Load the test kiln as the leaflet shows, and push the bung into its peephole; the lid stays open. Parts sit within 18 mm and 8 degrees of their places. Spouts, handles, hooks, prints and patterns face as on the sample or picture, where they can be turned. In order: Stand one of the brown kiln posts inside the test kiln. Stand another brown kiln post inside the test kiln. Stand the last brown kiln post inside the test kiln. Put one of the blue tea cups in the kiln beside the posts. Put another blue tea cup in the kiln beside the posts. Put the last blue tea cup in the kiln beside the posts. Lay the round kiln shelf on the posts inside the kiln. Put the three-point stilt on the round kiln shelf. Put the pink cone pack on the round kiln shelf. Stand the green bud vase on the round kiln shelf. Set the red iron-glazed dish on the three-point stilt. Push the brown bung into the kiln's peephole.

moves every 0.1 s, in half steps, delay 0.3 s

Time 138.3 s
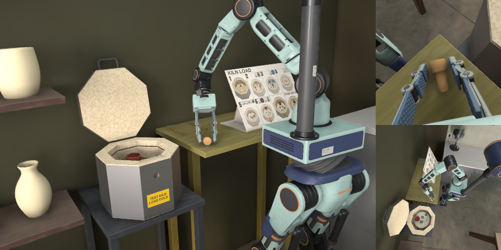C516 R516602567502583445400500496046e558478568

R501498493537500500500
R499500492538500501500
R499500492538500501500
R499500492536500501500
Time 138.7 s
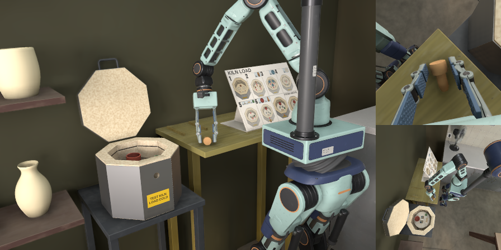C516 R516602566501596470400500496046e565470555

R501502493536500501500
R500502494533500501500
R500502494526500501500
R500502497513500500500
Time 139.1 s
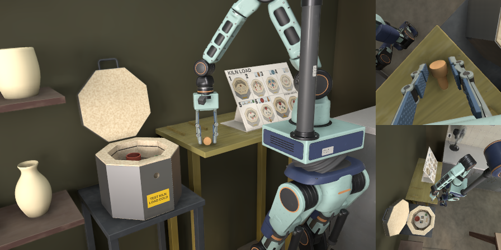C516 R516602564500600498400500496046e569466542

hold
hold
R500500500500500500460
R500500500500500500460
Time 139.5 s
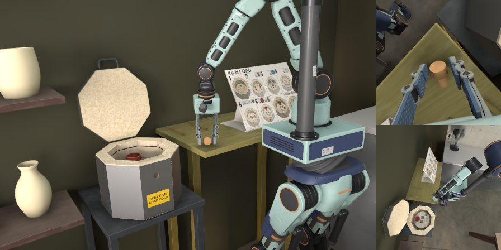C516 R516602563499599516400500496046e570466533

R500500500500500500460
R500500500500500500462
hold
hold
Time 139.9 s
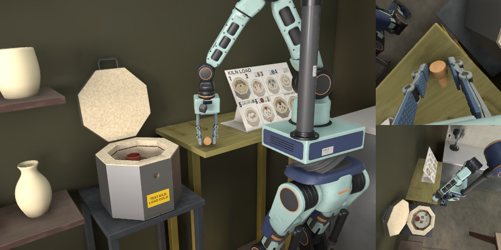C516 R516602563499599516400500496038e570466533

hold
hold
R500488500
R498476496500498500500
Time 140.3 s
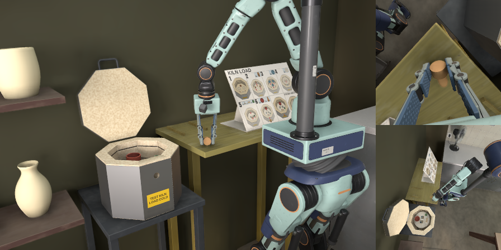C516 R516602563499599516400500496031e570466533

R492470475500492500500
R483472449501486498500
R475484424503478500500
R471498407503470500500e498502487
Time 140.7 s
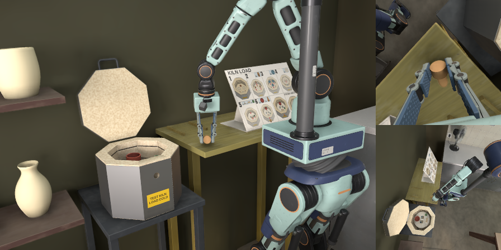C516 R516599562499599516400500495031e572465533

R469506400502466501500e490506494
R468508405500466500500
R468508405500466500500
R466508404500468500500
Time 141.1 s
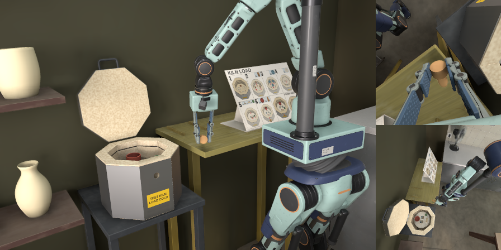C516 R511596547497598518402500479031e574465530

R463516404500472503500
R455524410500478503500
R448538422506488505500
R441548437512498507500
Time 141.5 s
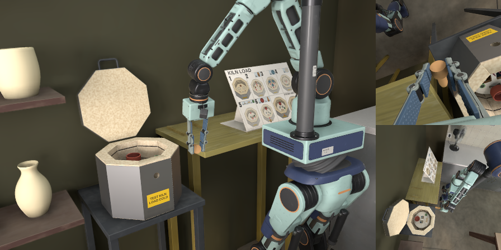C516 R503597527492598518410501456031e570467525

R437554447514500512500
R434556455514500512500
R439548473511500509500
R447538489506500505500
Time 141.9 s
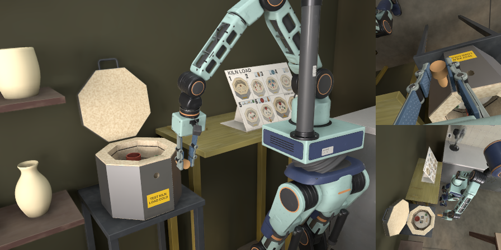C516 R492605509488597522415501447031e561476513

R461522506
R476508516
R490502512
hold
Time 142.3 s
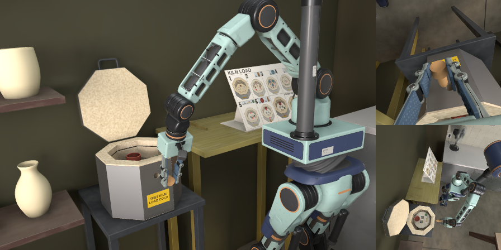C516 R479615502483594530415501447031e552490501

R500500500502500501500
hold
hold
R499498507498500499500
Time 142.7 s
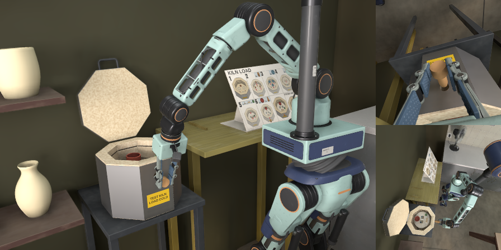C516 R476617504482594530415501447031e550492502

R495496512496500499500
R493496515
R491498516
R491500514
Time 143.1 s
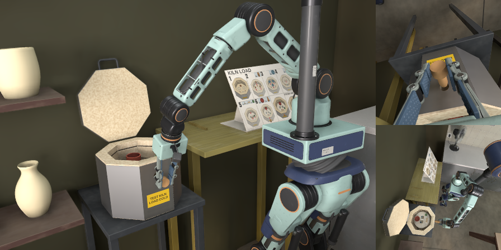C516 R476617505482594530415501447031e550492502

R489500517
R485500524
R484500528
R484500528
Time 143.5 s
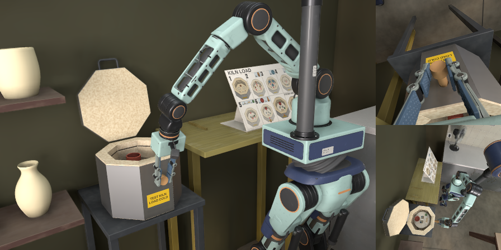C516 R474616507482594528415500447031e549491505

R482500527
R482500527
R485500524
R486500522
